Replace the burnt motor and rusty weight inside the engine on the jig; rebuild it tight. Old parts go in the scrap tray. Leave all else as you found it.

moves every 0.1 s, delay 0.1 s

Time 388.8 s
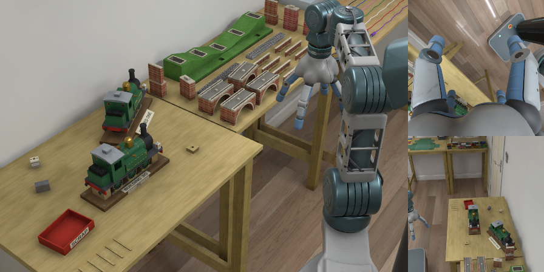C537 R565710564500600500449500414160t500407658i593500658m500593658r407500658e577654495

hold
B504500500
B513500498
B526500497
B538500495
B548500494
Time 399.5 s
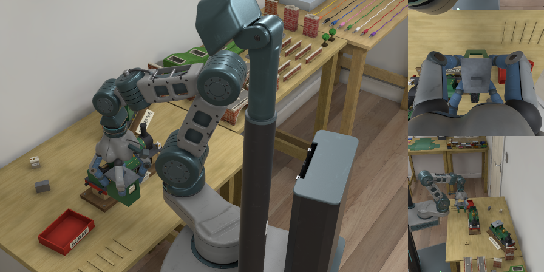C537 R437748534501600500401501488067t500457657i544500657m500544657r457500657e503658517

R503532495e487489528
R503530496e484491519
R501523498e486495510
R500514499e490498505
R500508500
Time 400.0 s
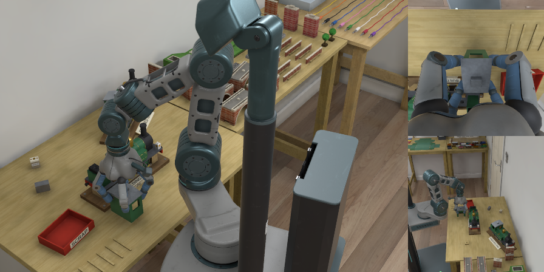C537 R439761531501600500401501487067t500457657i544500657m500544657r457500657e497654527

R500503500
hold
hold
Rt500488501i508500501m500508501r492500501
Rt500485502i509500501m500509501r491500501
Rt500485502i509500501m500509501r491500501
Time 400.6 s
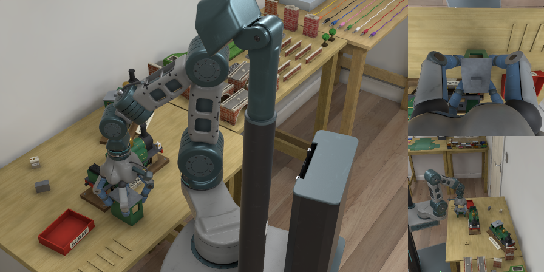C537 R439763531500600500401500487069t500456657i545500657m500544657r456500657e495654528

R500500500t500484501i509500501m500509501r491500501
Rt500487500i508500500m500509500r492500500
Rt500490500i507500499m500509500r493500499
Rt500494501i506500499m500508500r494500499
Rt500495501
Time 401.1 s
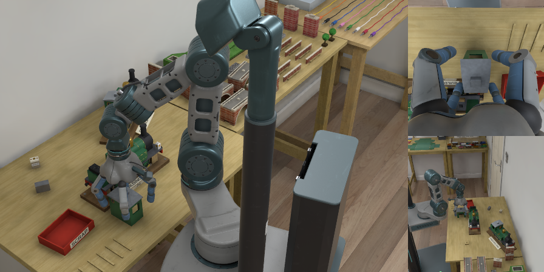C537 R439763531500600500401500487108t500432659i558500658m500558658r442500658e495654528

Rt500495501m500504501r497500500
Rt500494500m500503501
Rt500494500m500503501r499500500
Rt500494499m500504500
Rt500494499m500504500
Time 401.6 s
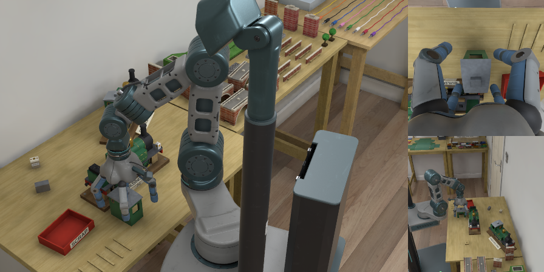C537 R439763531500600500401500487125t500422660i561500657m500566659r438500658e495654528

R500496500t500488498m500507500
R500490500m500506501
R500481503500503500500t500491499m500505501e514500504
R501472507500509500500t500496499m500505500e519500506
R502467516500516500500m500506500e520499504
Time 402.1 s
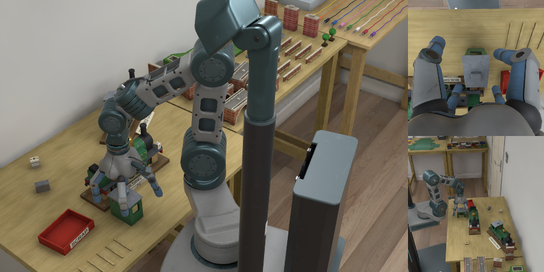C537 R438758532500600500400500490148t500407658i562500657m500574660r438500658e498654528

R503466526500523500500m500506500e517499501
R503470536500527500500m500506500
R504475542500527500500m500506499
R504481546500527500500m500506499
R504488548500529500500m500506499
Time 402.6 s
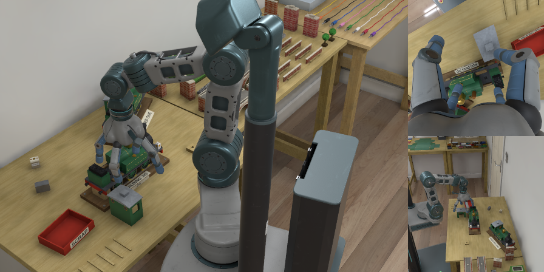C537 R440742548500600500405500532157t500406657i562500657m500583660r438500658e506654529

R504499544500526500500m500505499
R503512535501518500500m500505499
R502519523501510500500m500505499
R501518511m500505499
R501512503
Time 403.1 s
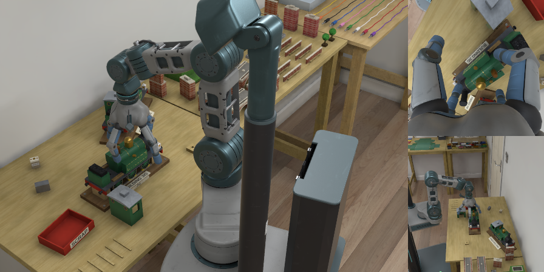C537 R442746566500600499421500562160t500406657i562500657m500591658r438500658e500654532

hold
hold
R499500500
hold
hold
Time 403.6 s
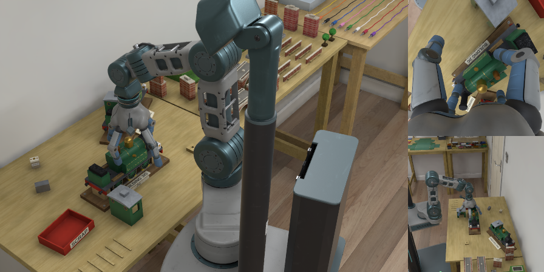C537 R442748567500600500421500562160t500406657i562500657m500593657r438500658e499654533

hold
R500508500
R500515500
R500518500
R501515500
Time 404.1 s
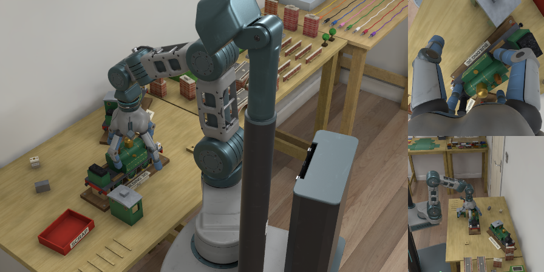C537 R442752567500600500421500562160t500406657i562500657m500593657r438500658e498654534

R501509500
R500503500
hold
hold
Ri486500500r515500500
hold
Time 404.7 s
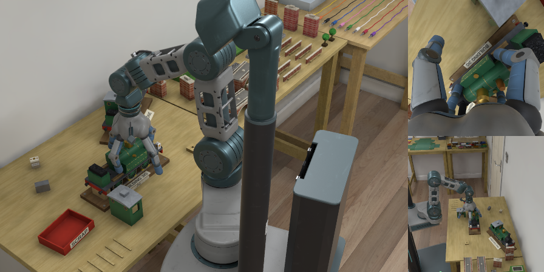C537 R442755567500600500421500562160t500406657i561500657m500593657r439500658e496654535

Ri486500500r515500500
Ri488500500r513500499
Ri487500500r514500499
hold
hold
R500501500r514500498
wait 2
R500495500
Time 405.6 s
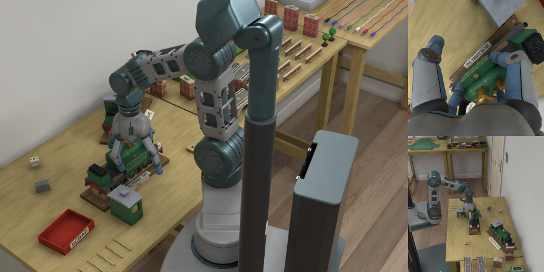C537 R442755567499600500421500562160t500406657i551500659m500593657r449500659e496654535

R500487500
R500476499
R502468500
R510466504
R521468510
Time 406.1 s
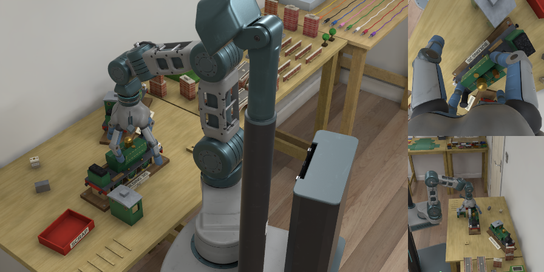C537 R443744567499600500421499561160t500406657i552500659m500593658r450500659e500654532

R535475516
R545483520
R550494522
R551504522
R548517521e517500499
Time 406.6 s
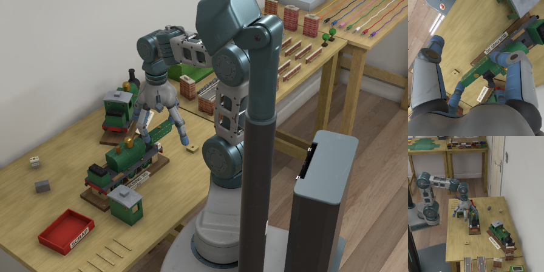C537 R463735576499600500421499561160t500406657i552500659m500593658r450500659e513654527

R543528519
R535539515
R526546512
R517549508
R510548504
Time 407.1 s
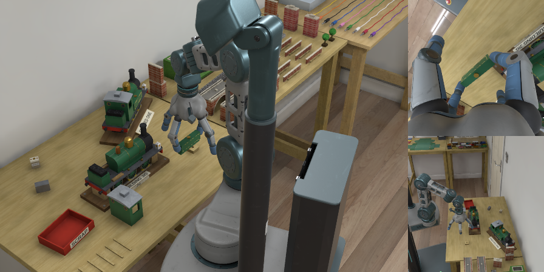C537 R482754584499600499421500561160t500406657i552500659m500593658r450500659e517654530

R505539501
R501528500
R500517500
R499510500
R500505500
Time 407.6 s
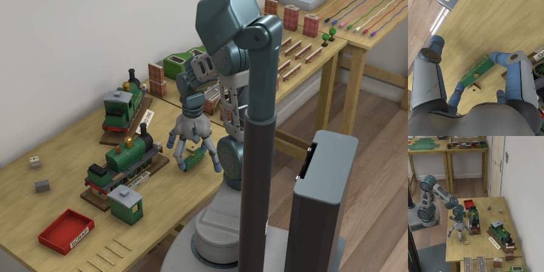C537 R484770585500600500421500561160t500406657i552500659m500593658r450500659e511655539

hold
hold
hold
Ri514500499m500499499r484500499
Ri518500499m500481506r482500500
Ri518500499r482500499
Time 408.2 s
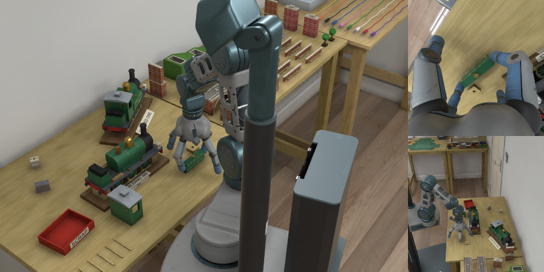C537 R484770585500600500421500562160t500406657i557500659m500592658r445500659e511655540

Ri506500499m500481505r493500499
Ri497500499m500481503r502500499
Ri494500499m500481502r505500499
Ri495500499m500481501
Rm500481500
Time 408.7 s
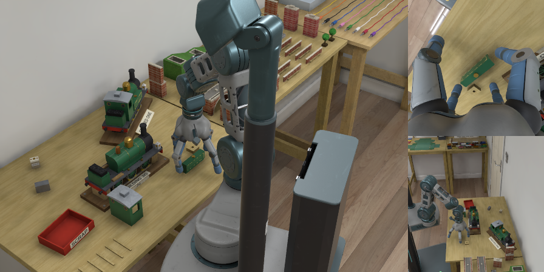C537 R484770585500600500421500562136t500406657i564500658m500562665r436500658e511655540

Rm500482499
Rm500486498
Rm500490498
Rm500492497
Rm500493497
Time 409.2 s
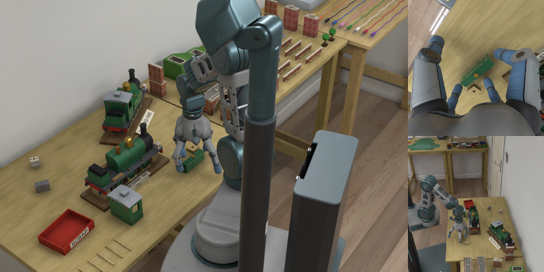C537 R484770585500600500421500562114t500406657i562500657m500540663r437500657e511655540

R500495500m500493497
R499487500m500494497
R497475499m500494497
R492463498
R484455497
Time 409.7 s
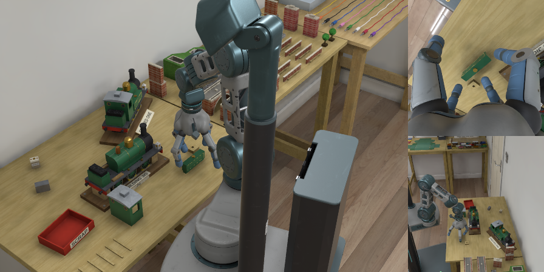C537 R483763585500600500421500562104t500406657i562500657m500530658r437500657e513655537

R475453496
R466456496e498500494
R460459495
R455464493
R451469493
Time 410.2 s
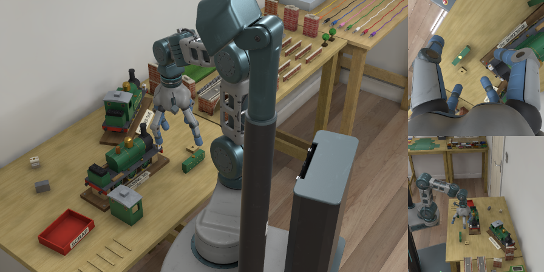C537 R468740583500600500421499562103t500406657i562500657m500529658r437500657e514654530

R448476492
R446483492
R444495492
R445509492500500500500
R455523494
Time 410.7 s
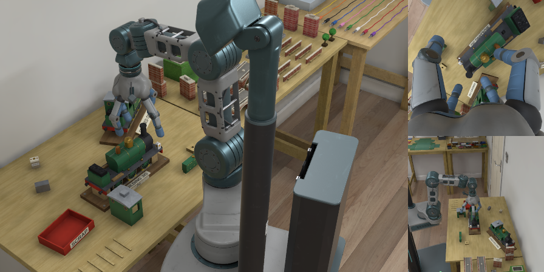C537 R441732579500600500421500562103t500406657i562500657m500529658r437500657e499654535

R469534496
R483535497
R493529499
R498518499
hold
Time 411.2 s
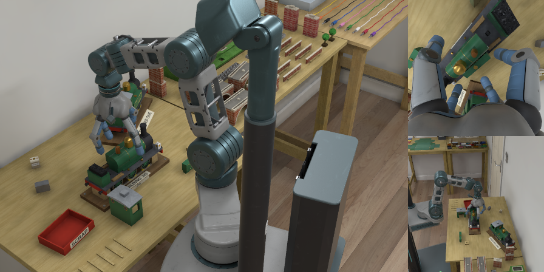C537 R429747577500600500421500562103t500406657i562500657m500529658r437500657e485656540

hold
hold
hold
R500508500
R500515500
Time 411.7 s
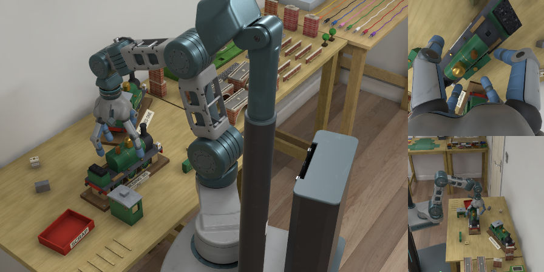C537 R429748577500600500421500562103t500406657i562500657m500529658r437500657e485656540

R500518500
R500515500
R501509500
R500503500
hold
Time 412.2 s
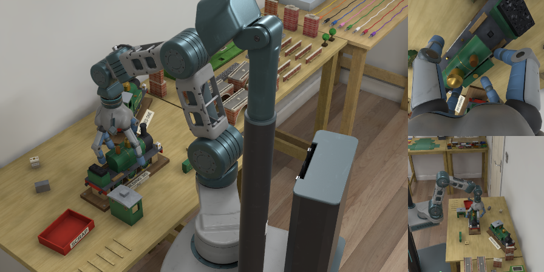C537 R429755577500600500421500562103t500406657i562500657m500529658r437500657e483657542

R500500500
hold
Ri485500500r515500500
Ri486500501
Ri486500500r514500500
Ri487500500r513500500
Ri486500499r513500500
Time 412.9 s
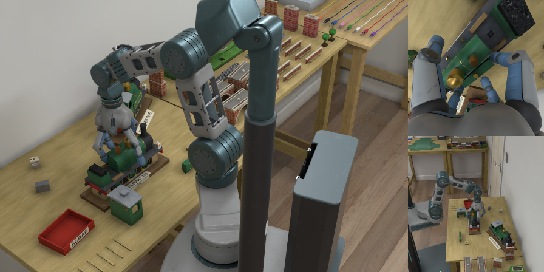C537 R429755577500600500421500562103t500406657i551500658m500529658r449500658e483657542

hold
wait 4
R500495500
R500488500
R499478500
R499469501
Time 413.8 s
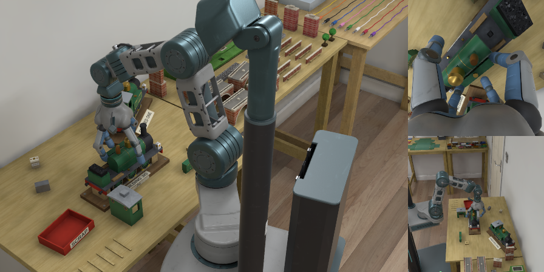C537 R429753577500600500421500562103t500406657i551500659m500529658r449500659e483657541

R493466505e503500500
R485467512
R473479521
R463493528
R458507532
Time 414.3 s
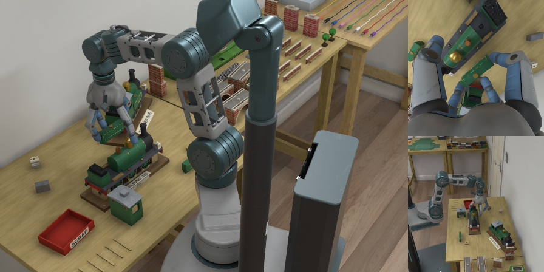C537 R423737582500600500421500562103t500406657i551500659m500529658r449500659e481657542

R459516532
R461523530
R463529528
R466534526
R471539523
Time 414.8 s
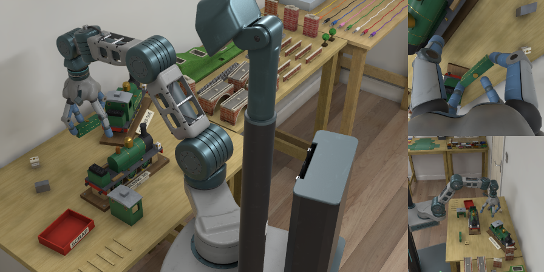C537 R402746597501600499421501562103t500406657i551500659m500529658r449500659e459669554

R478542517
R484541512
R491534507
R496526503
R500516501
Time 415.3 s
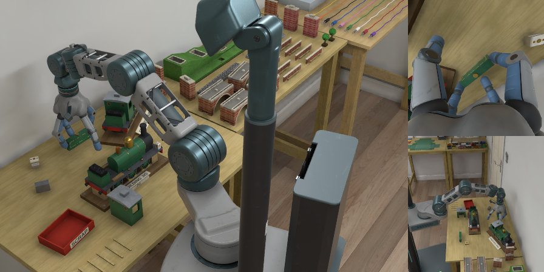C537 R392765606500600499421501562103t500406657i551500659m500529658r449500659e446682562

R500509500
hold
R500502499
hold
hold
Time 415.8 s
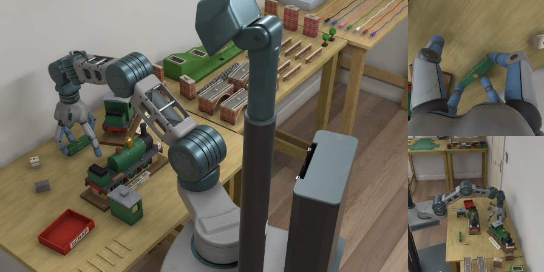C537 R392770606500600500421500562103t500406657i551500659m500529658r449500659e445684562

hold
Rt500507500i518500500r482500500
hold
Rt500508500i518500499r481500499
Rt500512500i511500498r491500498
Rt500513500i502500498r500500498
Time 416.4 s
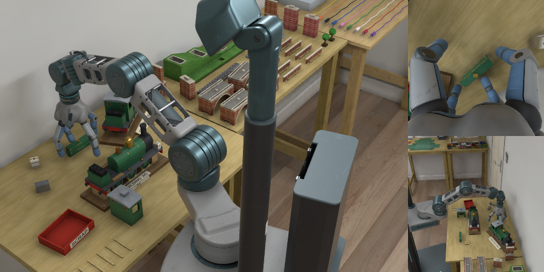C537 R392770606500600500421500562094t500415657i568500659m500529658r431500659e445684562

Rt500510500i498500499r503500499
Ri496500500
Rr502500500
Ri498500500
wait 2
R500492500t500512500i490500500m500505500r510500500e504500500
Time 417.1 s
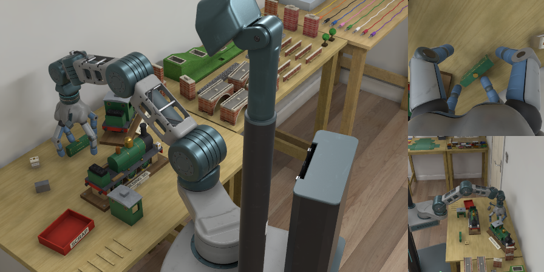C537 R392770606500600500421500562082t500428658i566500658m500529658r434500658e445684562

R501483500500502500500i489500500r511500500
R504473499500511500500t500511500i489500500r511500500
R508466498500522500500t500512500i488500500r511500500
R514465495500534500500t500512500i488500500r512500500
R521467493500542500500t500512500i488500500r512500500
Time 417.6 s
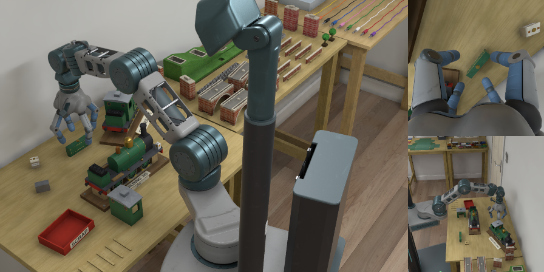C537 R394759605500600500436499577069t500445658i552500658m500533658r448500658e448680561

R526470491500546500500t500512500i487500500r513500500
R530472490499546500500t500512500i487500500r513500500
R535474489499546500500t500512500i494500500r507500500
R538475488499547500500t500506500i495500500r505500500e533477485
R540477486499547500500t500501499i497500499m500499499r504500499e535479483
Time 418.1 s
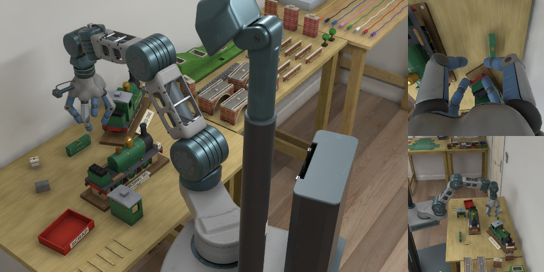C537 R409744600499600501513499599050t500464658i536500658m500533658r464500658e461666553

R541479486499547499500t500502500i498500500m500500499r502500500e534482481
R541482486499547499500m500501500
R540484487499547499500m500501500
R539486488500546500500
R537489488500545500500
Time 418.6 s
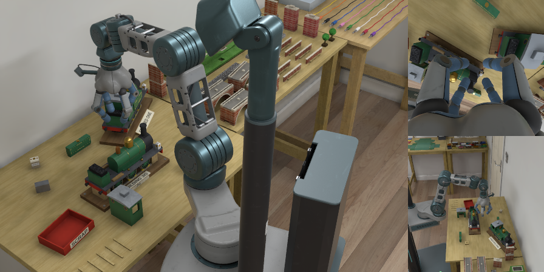C537 R430734593500600500583500556048t500466658i534500658m500534657r466500658e478657543

R535493488499541500500
R533496489499534499500
R525501492499521499500
R516505494500509499500
R508505497
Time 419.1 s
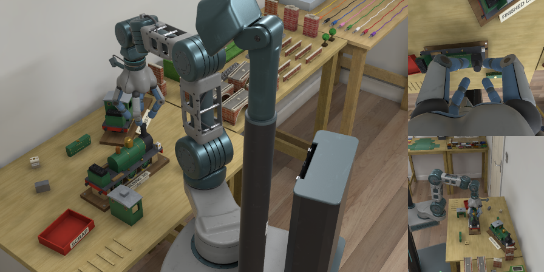C537 R446732587500600500600500502048t500467658i534500658m500534657r466500658e490654532

R503502499
R500500500499500500500
hold
hold
hold
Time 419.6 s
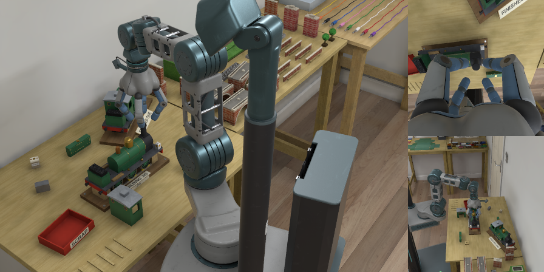C537 R447733587500600500600500501048t500467658i534500658m500534657r466500658e491654531

R500506500500504500500t500506500i494500500m500496501r506500500
R500513500500507500500
R500520500500506500500m500495500r505500499e500500505
R499522500t500503499i496500499m500496499r505500499
R500520500t500501500i499500500m500497500r501500500
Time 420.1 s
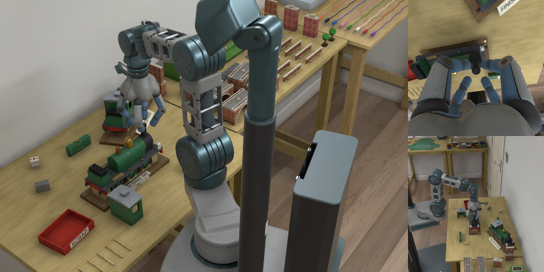C537 R447739587500600500600500494038t500472658i528500658m500529658r472500658e490654532

R500515500
R500509500t500499500r499500500
hold
hold
hold
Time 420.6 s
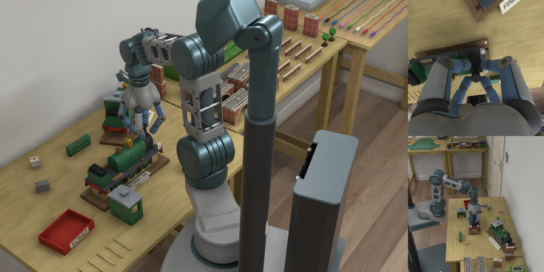C537 R447744587500600500600500494036t500472657i528500658m500527658r473500658e489654534

Rt500505500i494500500m500494500r505500500
hold
Rt500505500i494500500m500494500r505500500
Rt500505500i494500500m500494500r505500500
Rt500505500i494500500m500494500r505500500
Rt500505500i494500500m500494500r505500500
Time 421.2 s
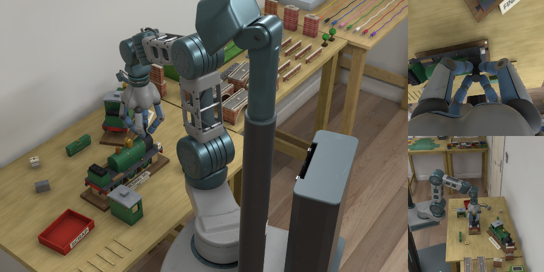C537 R447744587500600500600500494023t500479657i521500658m500520658r478500658e489654534

Rt500505500i494500500m500494500r505500500
Rt500505500i498500499m500499499r505500500
Rt500502499i494500497m500494497r504500498
Rt500508495i485500492m500484492r513500493
Rt500511493i480500489m500479489r517500490
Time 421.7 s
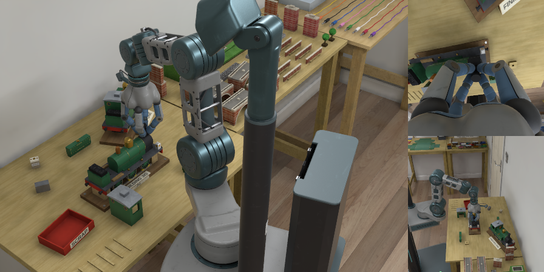C537 R447744587500600500600500494014t500484658i516500658m500517658r483500658e489654534

Ri482500490m500481490
Rt500510495
R500499500500497500500
R500499500500493500500
R500499500501484500500
R500499500501474500500
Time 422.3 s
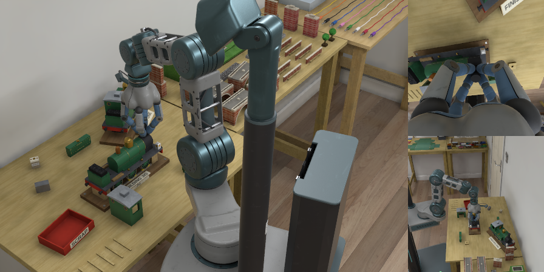C537 R447744587500600500600500498012t500484657i515500658m500515658r484500657e489654534

R500499500500460500500
R500499500499449500500t500511494i480500488m500479488r518500489
R500499500500443500500t500513493i478500487m500477487r521500488
R500499500500442500500t500514492i476500485m500475485r523500486
R500499500500442500500e508501507
